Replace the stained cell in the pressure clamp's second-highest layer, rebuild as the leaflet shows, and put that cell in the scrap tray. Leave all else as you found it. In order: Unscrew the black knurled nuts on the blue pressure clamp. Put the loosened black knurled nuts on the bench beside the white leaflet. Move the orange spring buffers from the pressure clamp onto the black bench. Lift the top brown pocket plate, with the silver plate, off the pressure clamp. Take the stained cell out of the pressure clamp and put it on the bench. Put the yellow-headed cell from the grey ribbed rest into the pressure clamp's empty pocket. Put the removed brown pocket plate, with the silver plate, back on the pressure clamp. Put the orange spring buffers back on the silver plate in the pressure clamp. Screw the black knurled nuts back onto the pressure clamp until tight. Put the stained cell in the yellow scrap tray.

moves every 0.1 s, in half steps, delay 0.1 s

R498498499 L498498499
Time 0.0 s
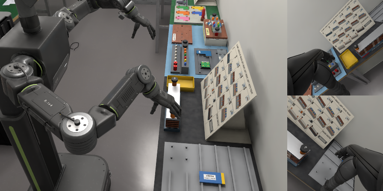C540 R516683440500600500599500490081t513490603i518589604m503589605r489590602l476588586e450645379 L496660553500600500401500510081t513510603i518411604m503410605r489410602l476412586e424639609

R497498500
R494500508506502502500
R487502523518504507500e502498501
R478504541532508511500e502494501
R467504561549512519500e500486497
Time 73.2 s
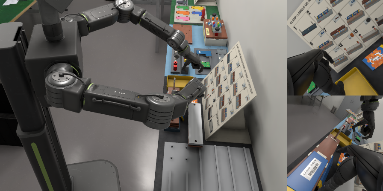C540 R541714487486599502512500599081t517484601i519597601m504612597r487603595l473591582e506648405 L559704539500600500401500512035t513493594i513428595m505464562r492467555l482467550e472634571

R497516498500500503500m500503499r500503499
R497516498m500503499r500503499l499503498
R497514500m500503499r500503499
R497514500m500503498r500503499l500503498
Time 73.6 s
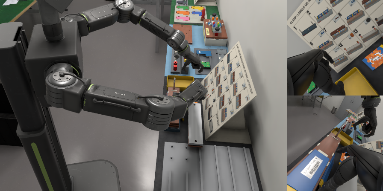C540 R541717487483599502512500599081t517484601i519597601m504616596r487606593l472594580e506650406 L559704539500600500401500512035t513493594i513428595m505464562r492467555l482467550e472634572

R497514500m500503498r500503499l500502499
R497514498r499503498l500502499
Rr499503498l499502498e501504508
Rr499503498l499502498
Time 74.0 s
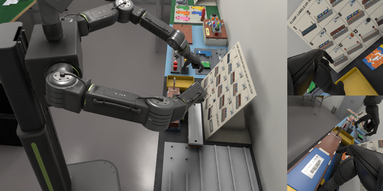C540 R541719487483598502512500599081t517484601i519597601m504619594r487610592l471598578e505652407 L559704539500600500401500512035t513493594i513428595m505464562r492467555l482467550e472634572

Rl499502498
Rr500502499
hold
hold
R497500500
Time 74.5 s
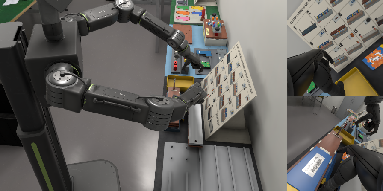C540 R541720487483598502512500599081t517483601i519597601m504619594r486614589l470600576e505652407 L559704539500600500401500512035t513493594i513428595m505464562r492467555l482467550e472634571

R496500502500502500500
hold
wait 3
Ri499491504
Ri499494503
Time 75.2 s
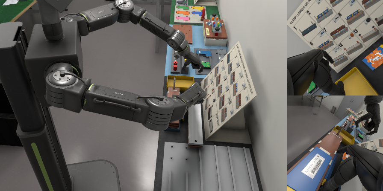C540 R541720487483598502513500599081t517483601i519597601m504619594r486614589l470600576e505652407 L559704539500600500401500512035t513493594i513428595m505464562r492467555l482467550e472634571

hold
hold
Ri500501500
Ri500502499
Ri500503498
Ri500504498
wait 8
Rt499508503i500499500
Rt499509503
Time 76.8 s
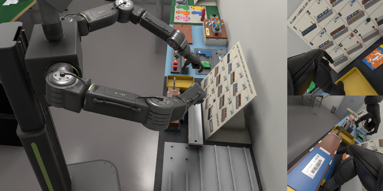C540 R541720487483598502513500599081t517483601i518594602m504619594r486614589l470600576e505652407 L559704539500600500401500512035t513493594i513428595m505464562r492467555l482467550e472634571

Rt499511504
Rt500513503i501502499
Rt501512503
Rt504509503
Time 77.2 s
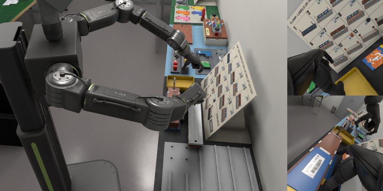C540 R541720487483598502513500599081t516488603i518592603m504619594r486614589l470600576e505652407 L559704539500600500401500512035t513493594i513428595m505464562r492467555l482467550e472634571

Rt499507502i501499501
Ri501498501
Rt502506501
hold
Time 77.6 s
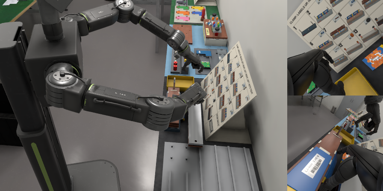C540 R541720487483598502513500599081t516492604i518595602m504619594r486614589l470600576e505652407 L559704539500600500401500512035t513493594i513428595m505464562r492467555l482467550e472634571

hold
Rt506490496i500499500
Rt502483493i499500500
Rt500483492i499500500
Rt501487494i500501500
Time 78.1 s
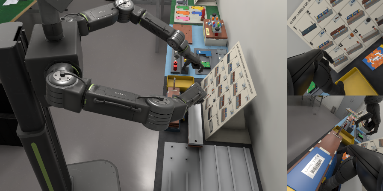C540 R541720487483598502513500599081t520485601i518594602m504619594r486614589l470600576e505652407 L559704539500600500401500512035t513493594i513428595m505464562r492467555l482467550e472634571

Rt505494496
R498498499t504502501
Rt504506503
Rt505511505
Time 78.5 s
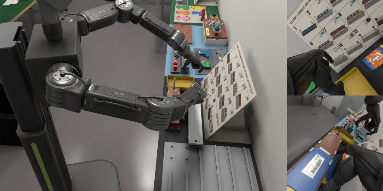C540 R541720487483598502513500599081t521475596i518595602m504619594r486614589l470600576e505652407 L559704539500600500401500512035t513493594i513428595m505464562r492467555l482467550e472634571

Rt507510504
Rt508507502
Rt508505501
hold
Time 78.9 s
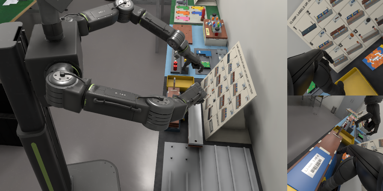C540 R541720487483598502513500599081t523482600i518595602m504619594r486614589l470600576e505652407 L559704539500600500401500512035t513493594i513428595m505464562r492467555l482467550e472634571

hold
R496498502500500503500t506504501
R496496505502500507500
R497494507502500510500
R497494507503500512500
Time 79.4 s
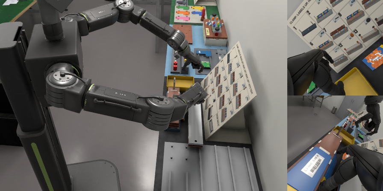C540 R541720487482598502512500599081t523482600i518595602m504619594r486614589l470600576e505652408 L559704539500600500401500512035t513493594i513428595m505464562r492467555l482467550e472634571

hold
hold
hold
hold
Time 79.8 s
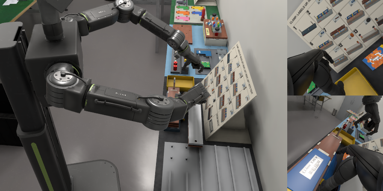C540 R541719488476597503511500599081t523482600i518595602m504619594r486614589l470600576e505653409 L559704539500600500401500512035t513493594i513428595m505464562r492467555l482467550e472634571

Rt502499500i500494503
Rt502497499i501496502
Rt503504502
Rt500511504i500498501
